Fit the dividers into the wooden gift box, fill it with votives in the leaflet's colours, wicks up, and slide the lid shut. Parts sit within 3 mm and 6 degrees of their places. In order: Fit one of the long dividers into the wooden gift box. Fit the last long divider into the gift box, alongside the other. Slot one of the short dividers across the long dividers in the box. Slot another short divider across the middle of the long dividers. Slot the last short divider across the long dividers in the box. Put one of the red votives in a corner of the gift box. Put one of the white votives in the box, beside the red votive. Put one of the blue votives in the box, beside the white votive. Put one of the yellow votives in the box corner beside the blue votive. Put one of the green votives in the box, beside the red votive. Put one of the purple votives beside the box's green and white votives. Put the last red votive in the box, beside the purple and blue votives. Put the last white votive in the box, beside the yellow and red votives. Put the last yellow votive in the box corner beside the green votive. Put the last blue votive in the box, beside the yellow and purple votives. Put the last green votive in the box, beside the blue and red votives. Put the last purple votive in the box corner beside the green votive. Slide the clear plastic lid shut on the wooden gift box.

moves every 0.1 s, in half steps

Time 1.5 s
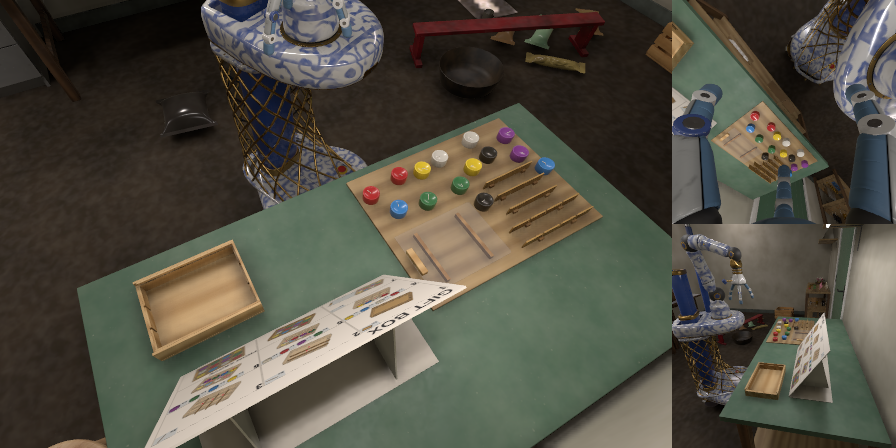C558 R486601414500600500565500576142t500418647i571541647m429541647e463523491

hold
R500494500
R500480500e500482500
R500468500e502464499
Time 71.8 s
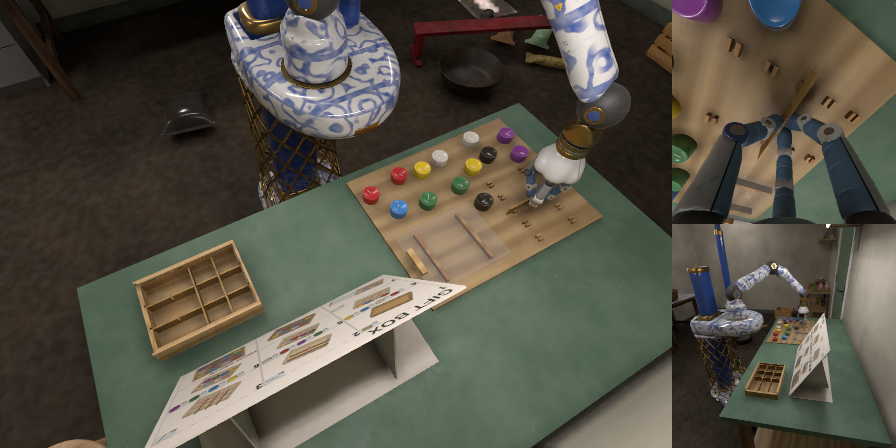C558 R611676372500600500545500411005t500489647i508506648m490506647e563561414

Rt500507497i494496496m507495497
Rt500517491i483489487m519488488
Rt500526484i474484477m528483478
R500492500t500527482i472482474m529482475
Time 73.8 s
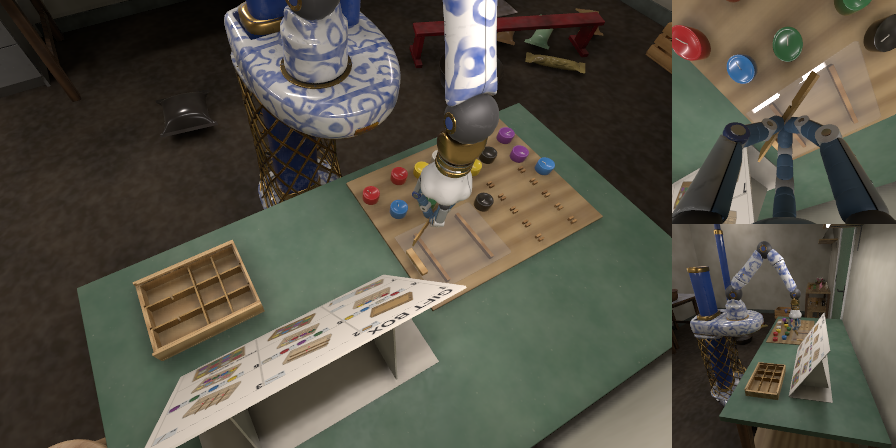C558 R546661351501600500581499441000t500492646i505504646m495505645e527533396

R394498469501480502500
R396498469501480502500
R395498467500480500500
R396498469500480500500
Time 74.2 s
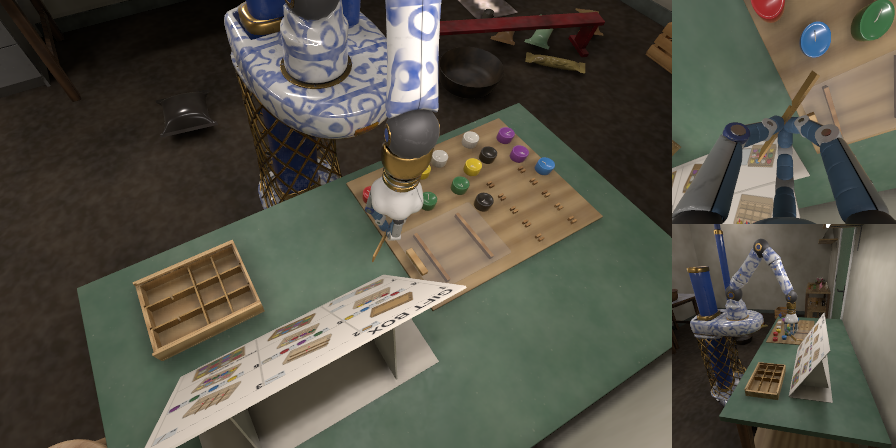C558 R523661344501600500589499454000t500492646i505504646m495505645e514531390

R394500469501480502500
R394500469501480502500
R396500469501480502500e449508479
R394498469501480502500e447510480
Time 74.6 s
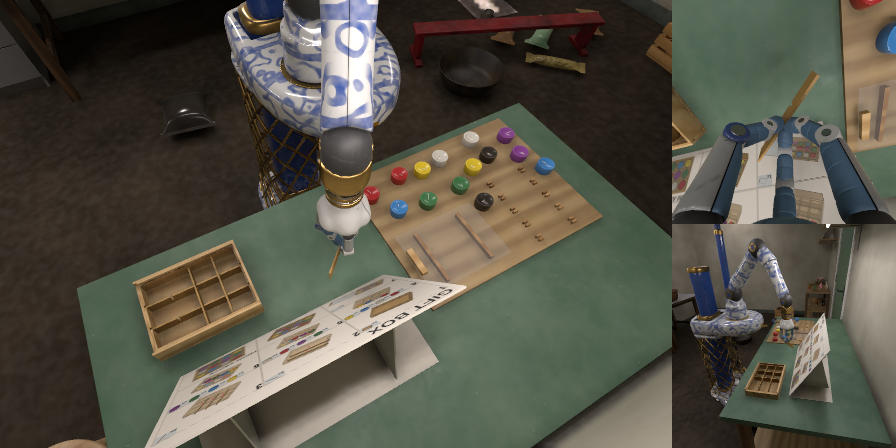C558 R501661336500600500595500468000t500492646i505504646m495505645e501532384

R396498469500480500500e443510481
R394500469500480500500
R396502469501480502500
R396500469499480502500
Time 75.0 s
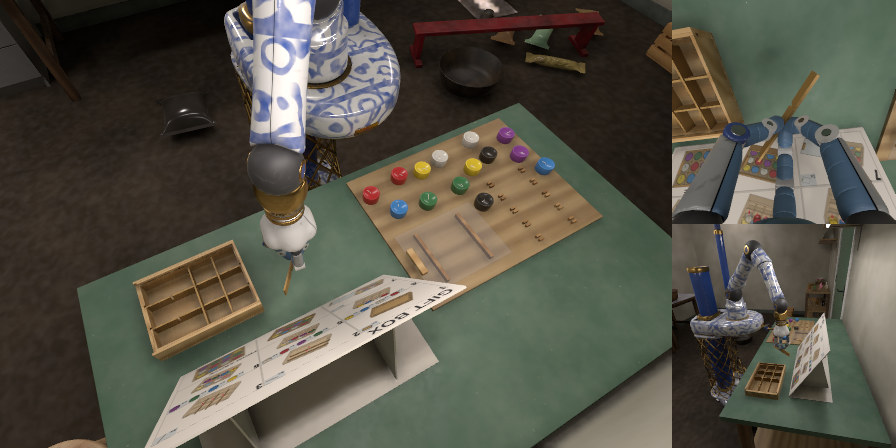C558 R478661329500600501598500483000t500492646i505504646m495505645e488535380

R396500469498480501500
R396502469500480500500
R396504469501480502500
R396504469499480502500
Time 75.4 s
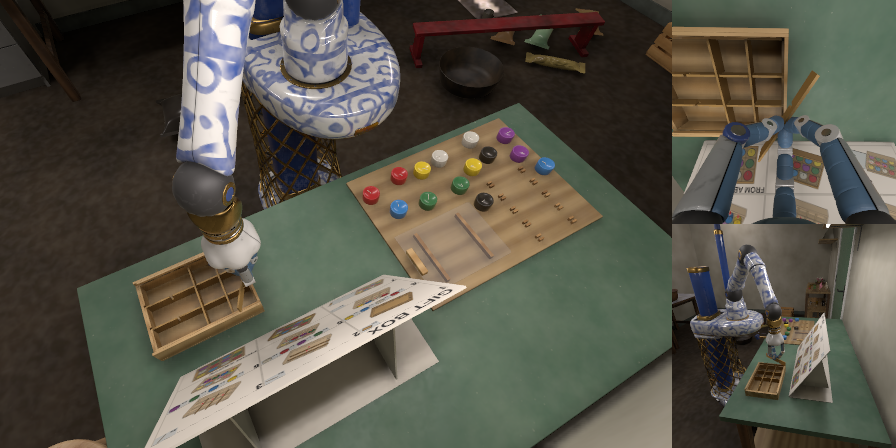C558 R456662322500600501600500498000t500492646i505504646m495505645e475541376

R396504469498480501500
R400506470500480500500
R409508471500480500500
R425510477498480501500
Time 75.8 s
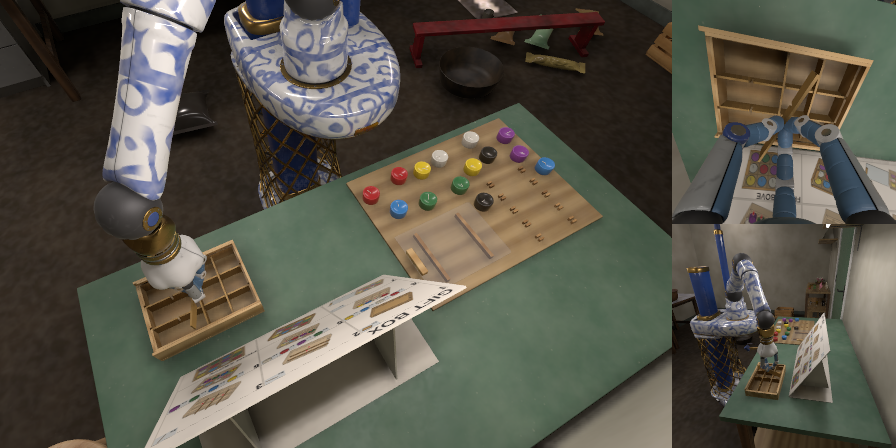C558 R435663315501600501599499513000t500492646i505504646m495505645e462550373

R439512484499480502500
R459512488499484502500
R479512491498488501500
R491508496
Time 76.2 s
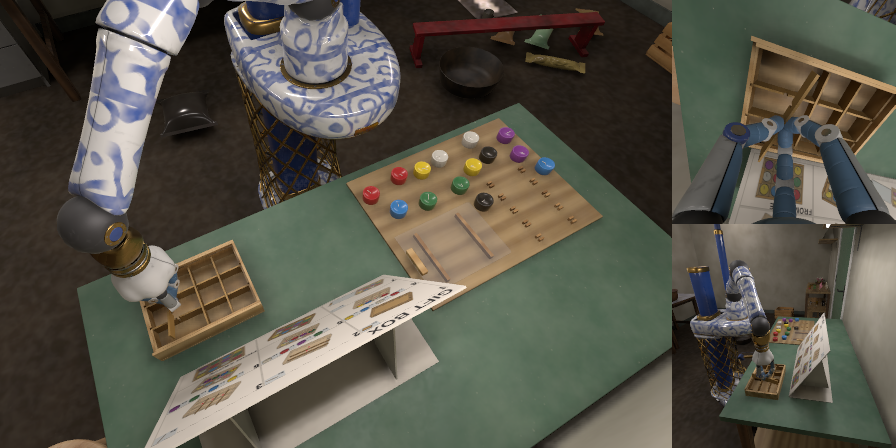C558 R425665312501600500597499525000t500492646i505504646m495505645e456556372

hold
R500498500501500502500
hold
hold
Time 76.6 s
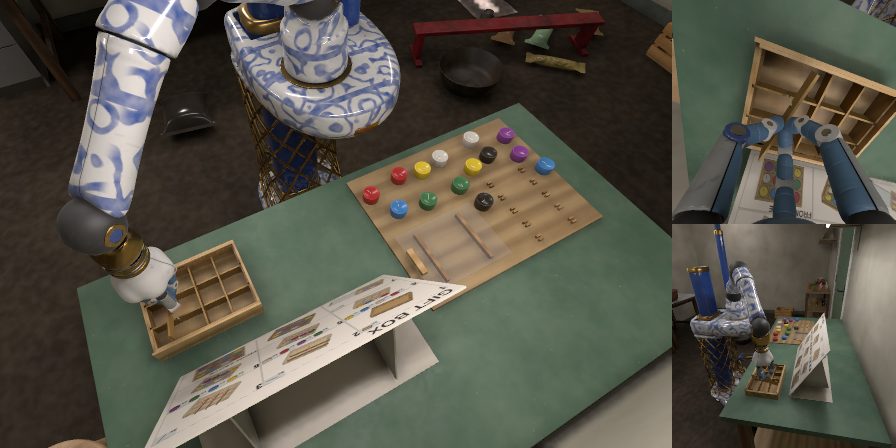C558 R425666312500600500597500526000t500492646i505504646m495505645e456557372

R498502501496500501500
R499506502494500502500
R499508502496498501500
R501510502498492501500
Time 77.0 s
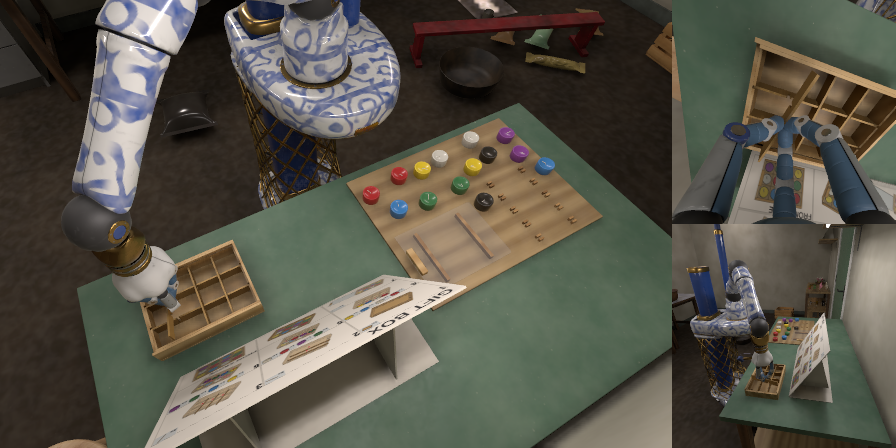C558 R425667312499600497596502526000t500492646i505504646m495505645e455556372

R500512500500484500500
R500512500500478500500
R500510500500478500500
R500510500500482500500
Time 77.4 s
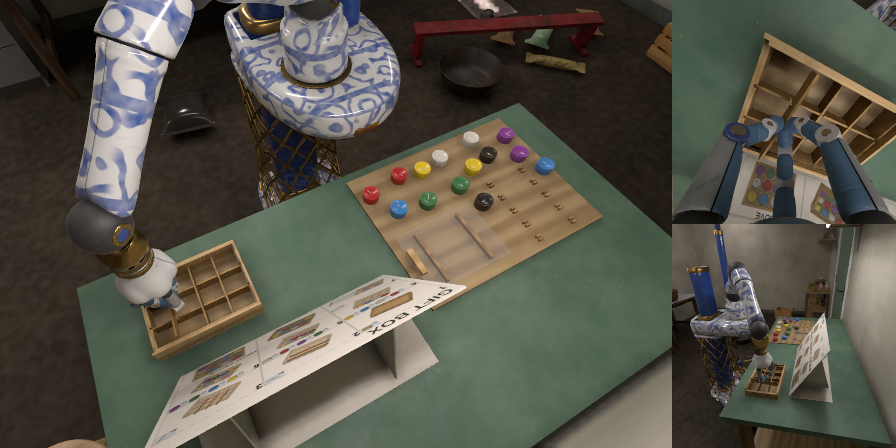C558 R425669312499600497592502539000t500492646i505504646m495505645e454557372

R500514500500490500500
R500516500
R500518500
R500520500
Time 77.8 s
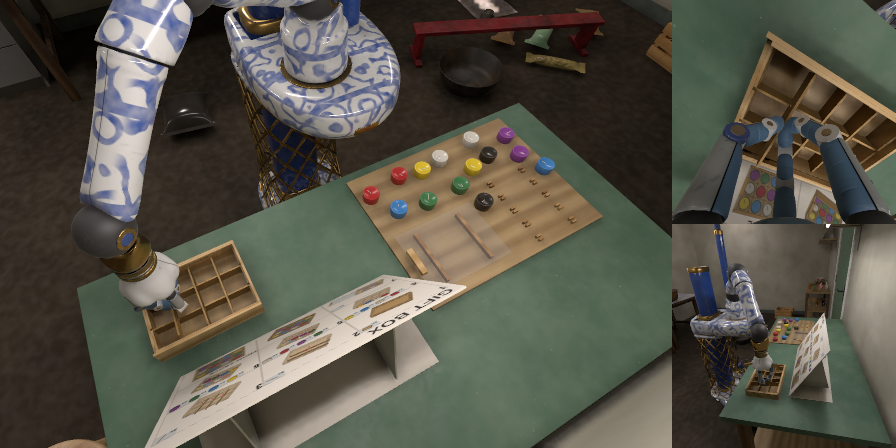C558 R425673312500600497590502544000t500492646i505504646m495505645e453559372

R500520500
R500516500
Re505506495
R501502502
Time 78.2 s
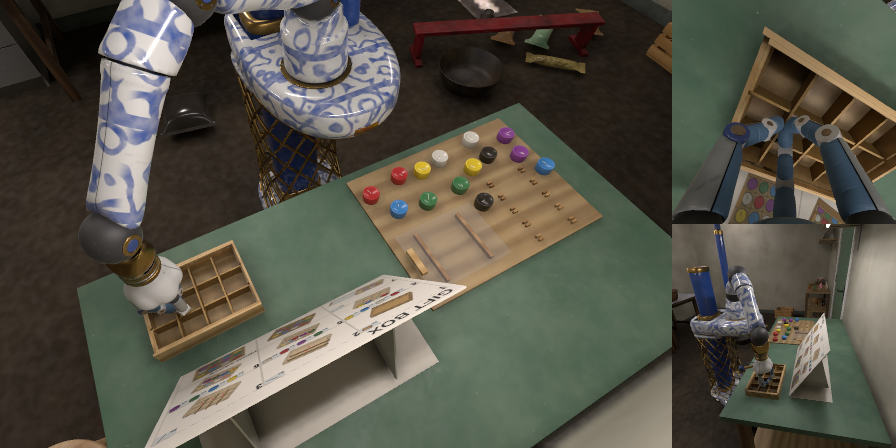C558 R424676312500600497590502543000t500492646i505504646m495505645e453562371

hold
R500500500
hold
Rt500521487i475484479m524485480
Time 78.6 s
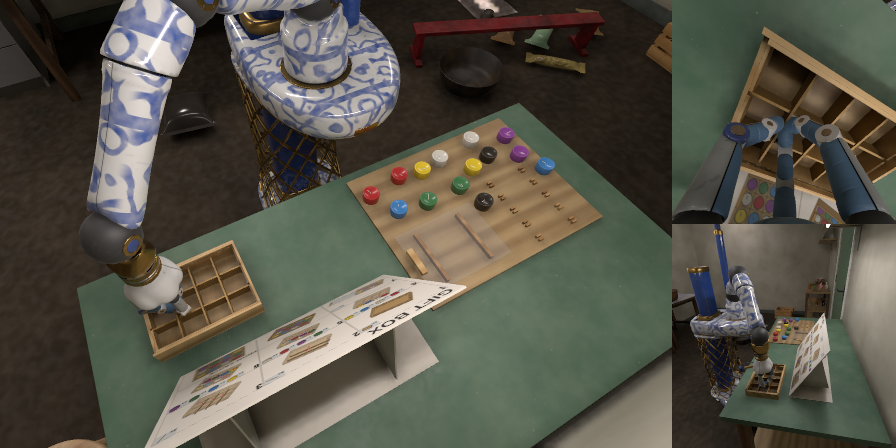C558 R425676312500600497590502543000t500492646i505505646m495505645e453562370

Rt500509495i489493493m511493493
Rt500499500i500500501m500500501
Rt500499500i501500500m499501500
Rt500499499i501501499m499501499
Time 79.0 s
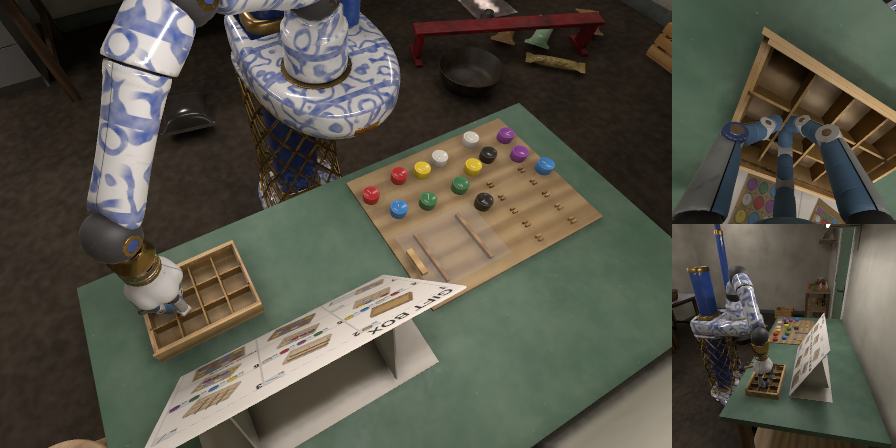C558 R425676312500600497590502543002t500489647i507505647m494506646e453562370

Rt500499499i502501499m499501499
Rt500497499i503502499m497501499
Rt500497500i503501500m498501500
Ri503501500
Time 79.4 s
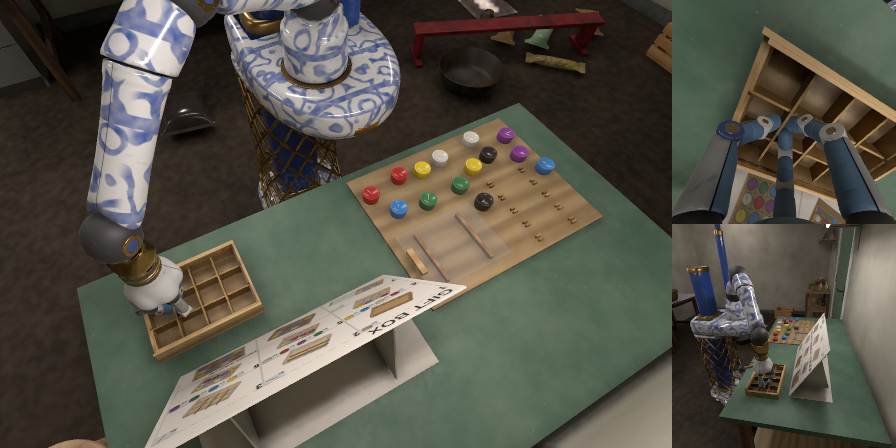C558 R425676312500600497590502543007t500487646i508506645m491507645e453562370

Rt500499500i503501501
Rt500501500
R502498501t500501500i503501501
R503494503
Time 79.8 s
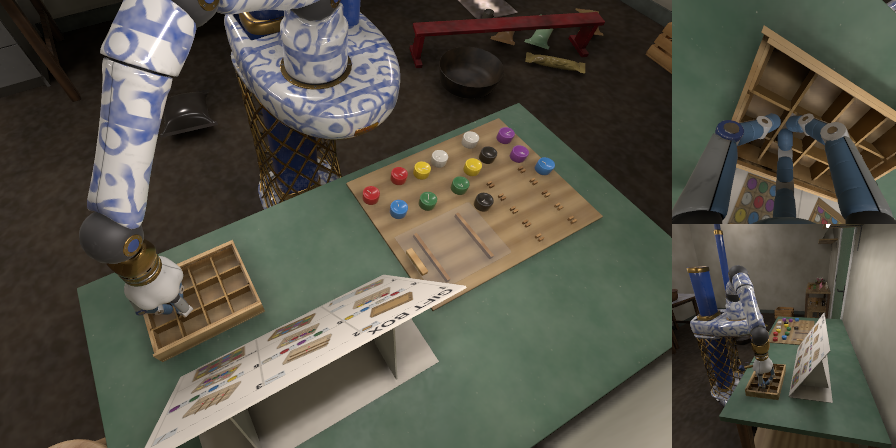C558 R425676312500600497590502543008t500487646i509507645m491507645e453561370

R502488501i503502501
R500484500i502501501
R500474500t500499500m498500500
R500464500i501500500m497500501
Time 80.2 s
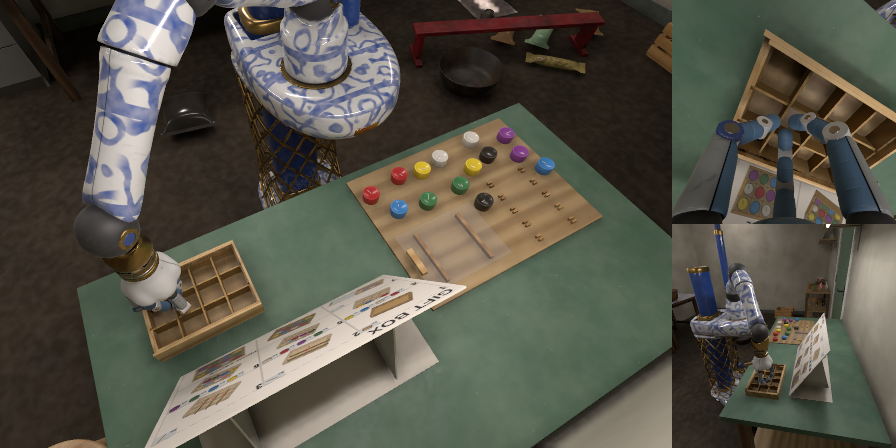C558 R425671312499600497590502543010t500486646i511508646m490507645e454559372

R500462500i501500500
R500466500m498500501
R499476498t500499501
R498488499m499501501
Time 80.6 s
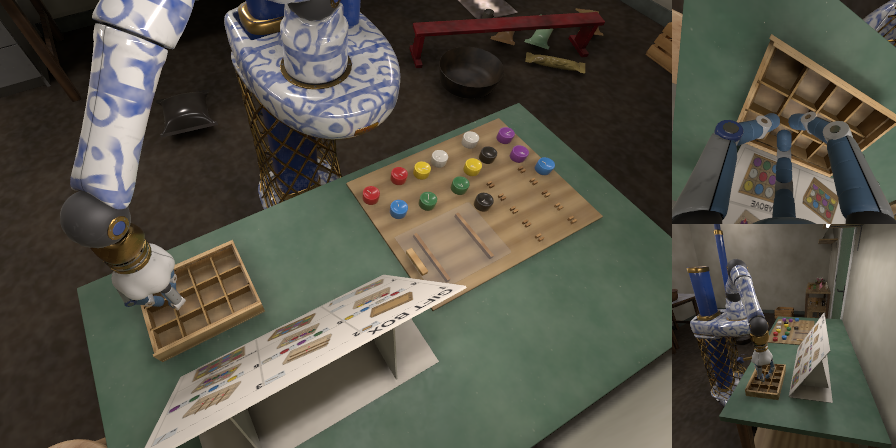C558 R425665312499600497590502543012t500485647i512508646m488507646e455555373

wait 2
Rm499500500
R500498500
Rt500499500i502500501m499500500
R507496504t500493500i507503501m494503500
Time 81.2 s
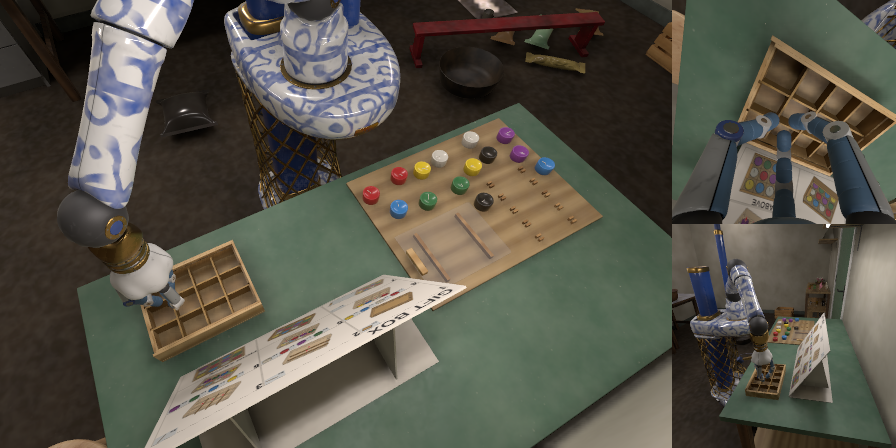C558 R425665312500600497590502543014t500484647i513508647m487508647e454555374

R518492512500502500500t500488500i511506501m489506500
R533488522500506500500t500484500i515508500m485508500
R546490533501508498500t500487500m488507500
R564492543501508498500
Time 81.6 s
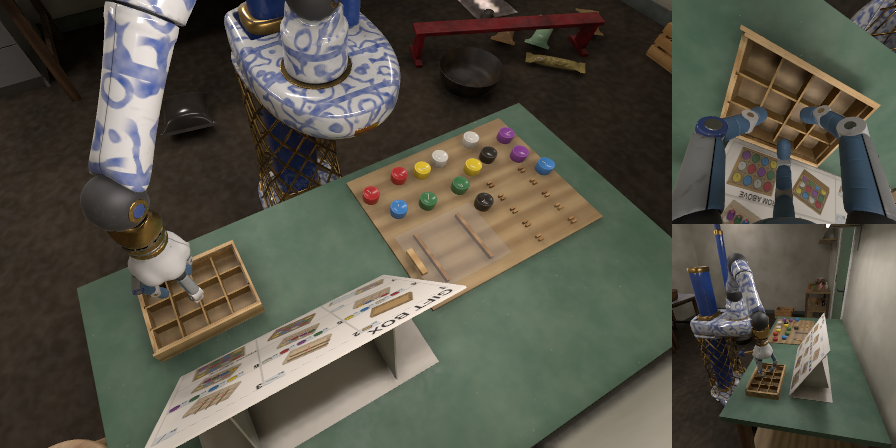C558 R433663318500600497592501540046t500468647i527515647m473515647e458549376

R578492551502506499500
R586494555502506499500
R586496557502508499500
R586498557502508499500
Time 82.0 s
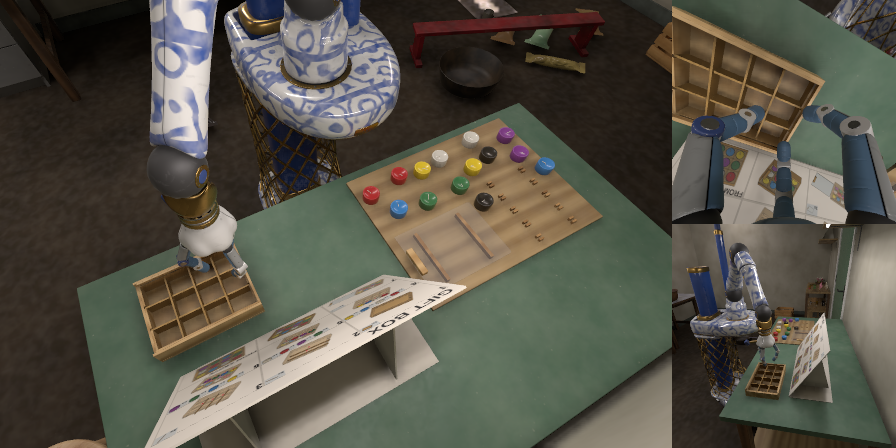C558 R451662330499600498594502535051t500466647i529516647m471517647e467538381

R588498556501508498500e551462521
R588498556501508498500
R589498558502508499500
R589500558502506499500
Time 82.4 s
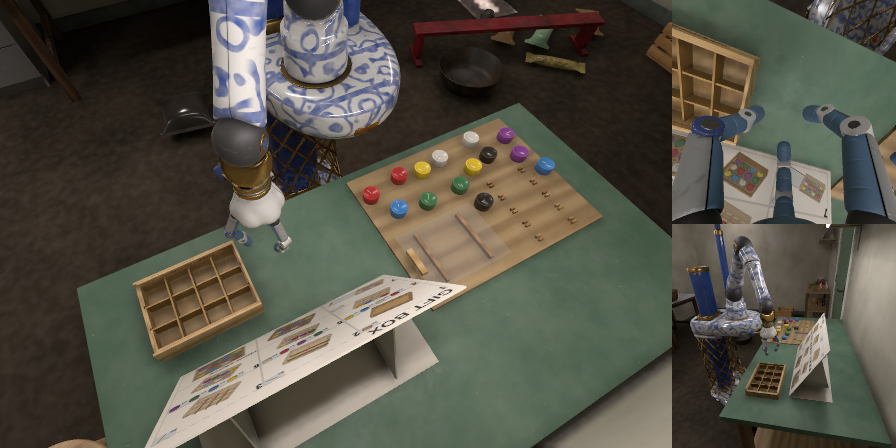C558 R469661343499600498596501529051t500466647i529516647m471517647e478531386

R588500556501506498500
R588500556501508498500
R588500556502508499500
R588500556502506499500
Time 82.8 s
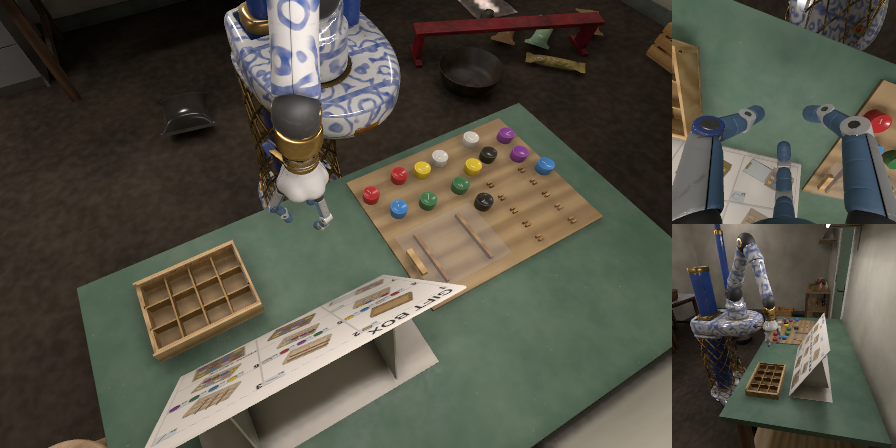C558 R488661355499600498597501524051t500466647i529516647m471517647e489526392

R588502556501506498500
R588502556501508498500
R588502556502508499500
R583504554502506499500
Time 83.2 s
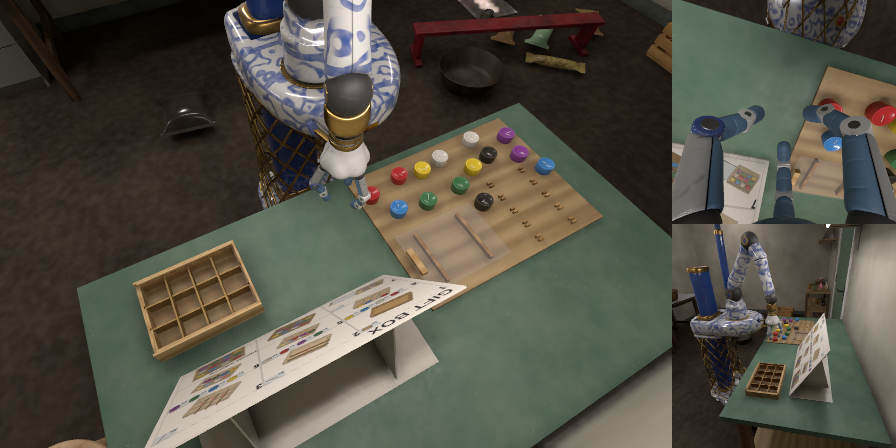C558 R507662368499600499598501519051t500466647i529516647m471517647e500523397

R574506548501506498500
R561508541501508498500
R548508530501508498500
R531508521502506499500
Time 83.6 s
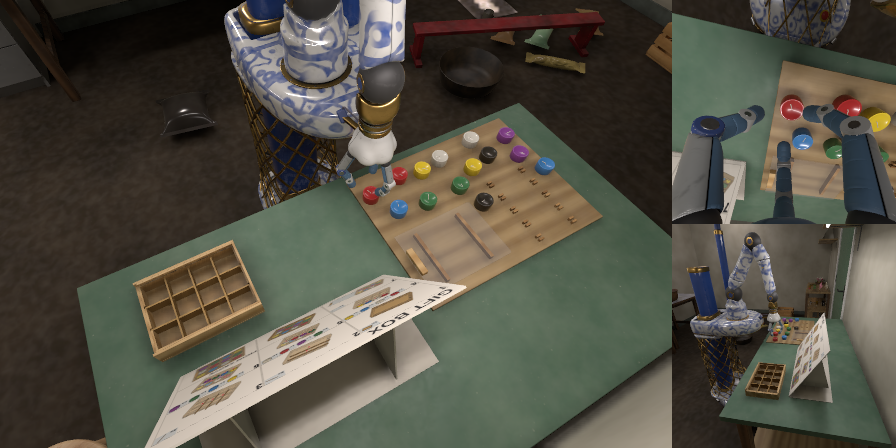C558 R519664376500600499599500513051t500466647i529516647m471517647e509523400

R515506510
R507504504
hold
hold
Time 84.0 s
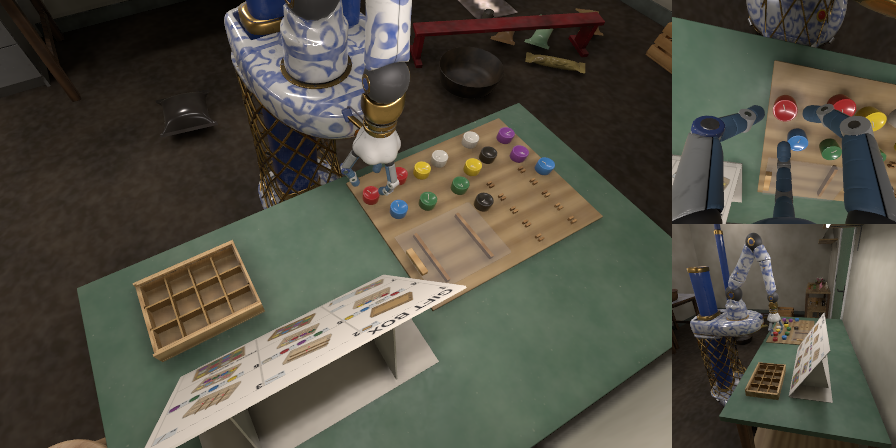C558 R520664377500600500599500513051t500466647i529516647m471517647e511524400

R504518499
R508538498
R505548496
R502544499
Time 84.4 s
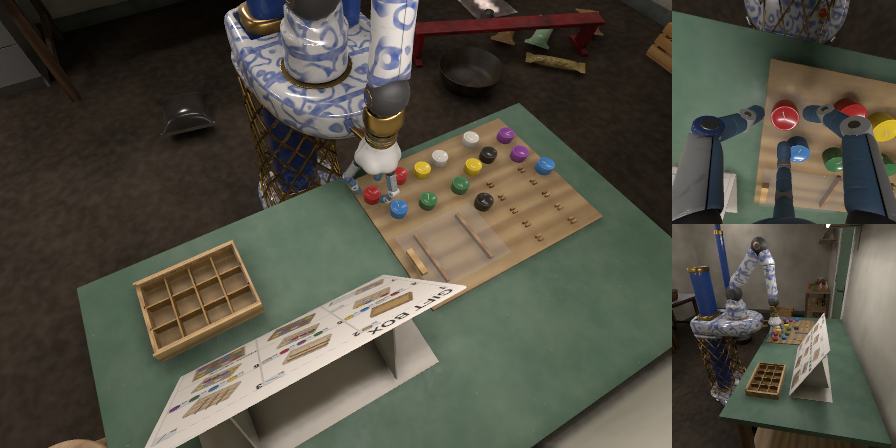C558 R521672377500600500599500513051t500466647i529516647m471517647e514529394

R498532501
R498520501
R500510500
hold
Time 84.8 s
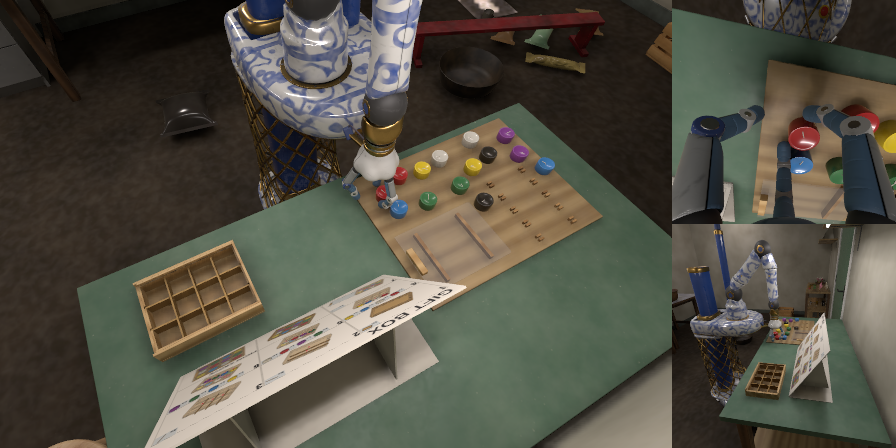C558 R521676377500600500599500513051t500466647i529516647m471517647e516533389

hold
hold
R500490500
R500480500
R500466500
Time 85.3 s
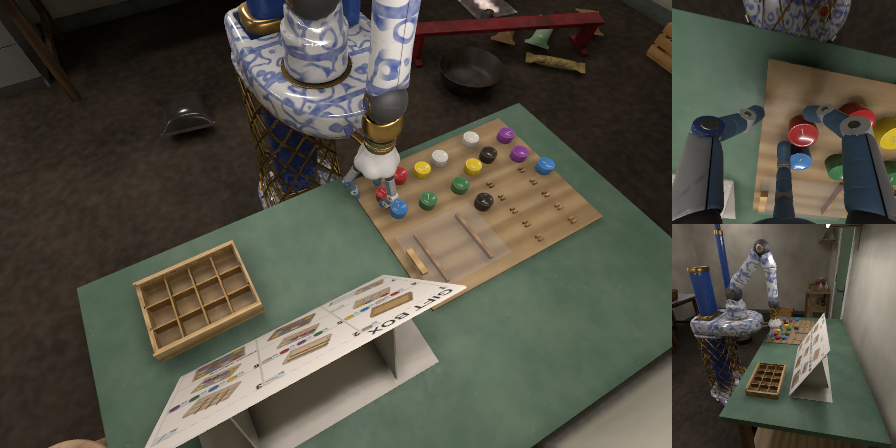C558 R521674377500600500599500513051t500466647i529516647m471517647e515531391

R500458500
R501458502
R499464502e492476538
R498476501e495484526
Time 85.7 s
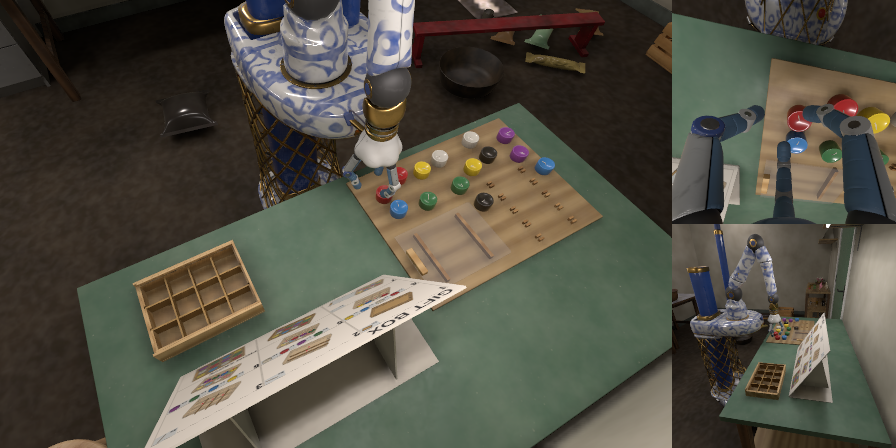C558 R521666377500600500599500513051t500466647i529516647m471517647e512525399

R500486500e497492513
Re499496504
hold
hold
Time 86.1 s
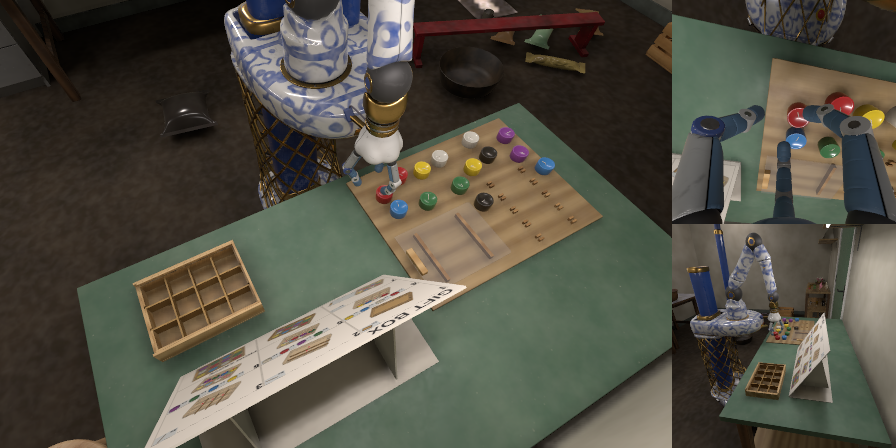C558 R521664377500600500599500513051t500466647i529516647m471517647e512524401

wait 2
R502500499
R506500500
R508498500500502500500
R508498500500510500500
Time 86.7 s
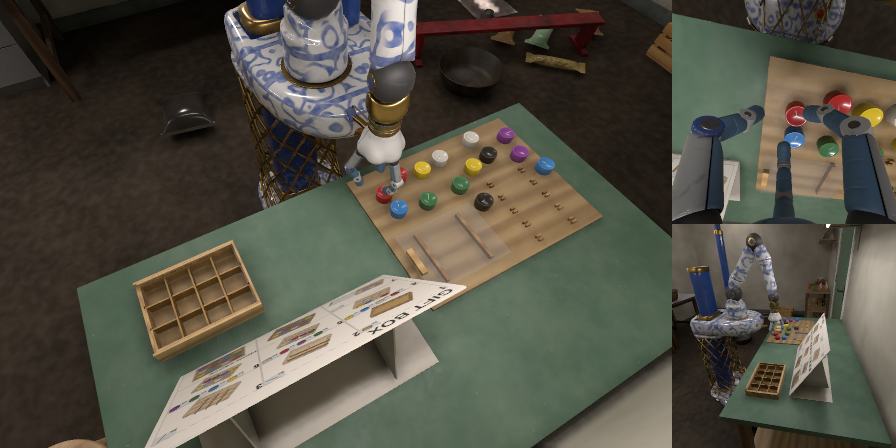C558 R522664377500600500599500511051t500466647i529516647m471517647e513524401

R509500502499518498500
R511500501499526498500
R511500501500532500500
R513500501500536500500
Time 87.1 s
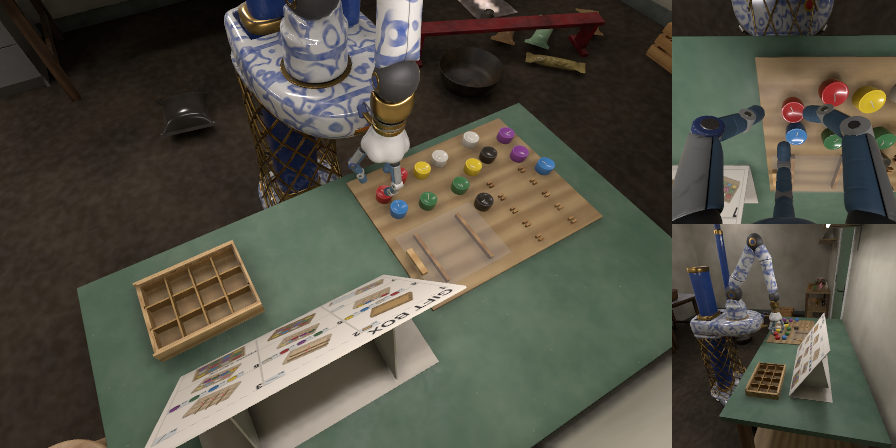C558 R525664377500600500600500491051t500466647i529516647m471517647e514524402

R513500501500536500500
R510498499500534500500
R510498499500534500500
R511500501499536498500
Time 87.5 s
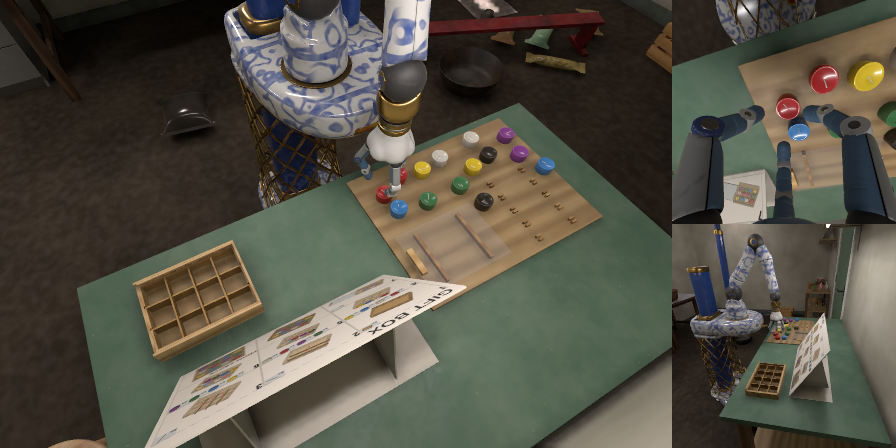C558 R527664377500600500594500465051t500466647i529516647m471517647e518524403

R509500502499536498500
R506498500500534500500
R506498500500532500500
R504500501500526500500
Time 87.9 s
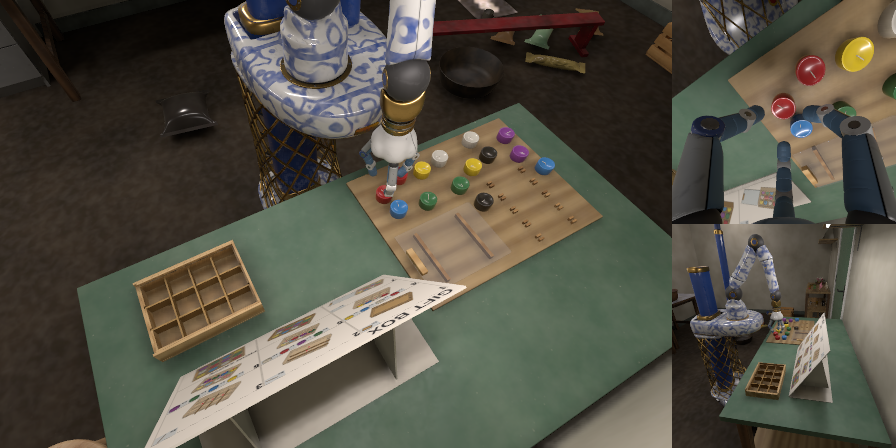C558 R528664378500600500582500443051t500466647i529516647m471517647e520524405

R502500499500516500500e510502506
R500500500500508500500
hold
hold
hold
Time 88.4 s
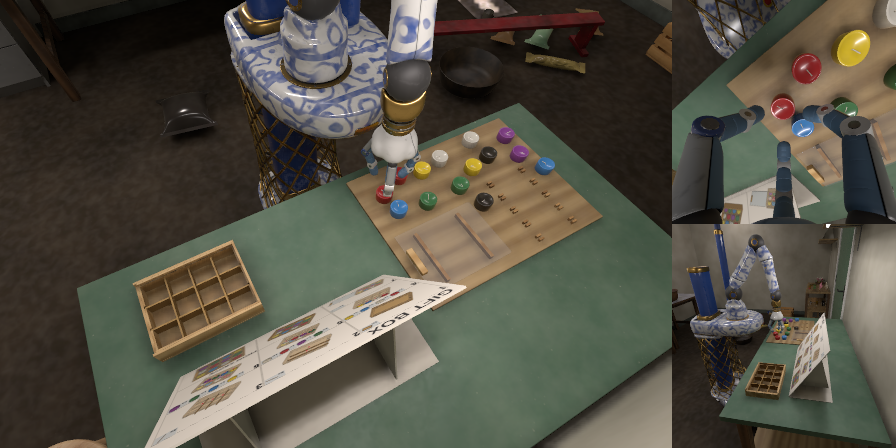C558 R528664378500600500579500438051t500466647i529516647m471517647e521525406

R499520498
R497540497
R497548497
R500544500
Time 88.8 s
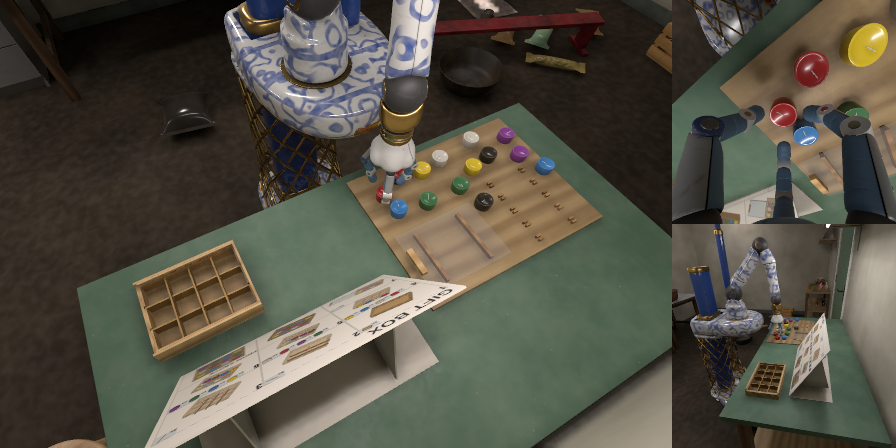C558 R528671377500600500579500438051t500466647i529516647m471517647e523529398

R500534500
R500520500
R500508500
hold
